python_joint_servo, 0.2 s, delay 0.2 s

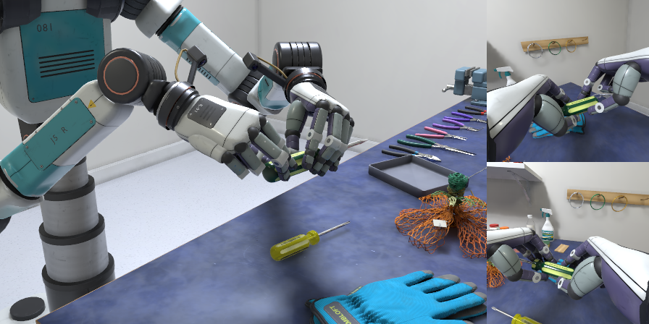R joints 36 16 -29 114 14 -70 61, 599 -8 179, 32 55 -77, 95 -20 26, 20, tips 17 29 121, 24 64 123, 5 65 123, -8 29 64, -17 31 56. L joints 41 31 -32 105 49 -49 33, 609 35 174, 18 -62 -77, -91 20 -37, 17, tips 15 -31 122, 20 -65 123, 3 -60 122, -13 -55 119, -28 -59 108. Torso joints 338. Camera 984 -493 423, -63 69 -36, 74 67 -2
right.servo_j([0.623, 0.279, -0.513, 1.998, 0.243, -1.226, 1.057])
right.gripper.move(0.020)
right.move_thumb(0.017, 0.029, 0.121)
right.move_index(0.024, 0.064, 0.123)
right.move_middle(0.005, 0.065, 0.123)
right.move_ring(-0.008, 0.029, 0.064)
right.move_little(-0.017, 0.031, 0.056)
left.servo_j([0.714, 0.534, -0.559, 1.839, 0.861, -0.859, 0.570])
left.gripper.move(0.017)
left.move_thumb(0.015, -0.031, 0.122)
left.move_index(0.020, -0.065, 0.123)
left.move_middle(0.003, -0.060, 0.122)
left.move_ring(-0.013, -0.055, 0.119)
left.move_little(-0.028, -0.059, 0.108)
torso.move(0.338)

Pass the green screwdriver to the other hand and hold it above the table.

right.servo_j([0.621, 0.280, -0.512, 1.999, 0.242, -1.226, 1.058])
right.gripper.move(0.019)
right.move_thumb(0.017, 0.028, 0.121)
right.move_index(0.024, 0.065, 0.123)
right.move_middle(0.005, 0.066, 0.123)
right.move_little(-0.018, 0.031, 0.057)
left.servo_j([0.715, 0.533, -0.558, 1.839, 0.859, -0.860, 0.571])
left.gripper.move(0.002)
left.move_thumb(0.019, -0.060, 0.108)
left.move_index(0.020, -0.044, 0.117)
left.move_middle(0.004, -0.055, 0.119)
left.move_ring(-0.012, -0.054, 0.118)
left.move_little(-0.028, -0.060, 0.108)
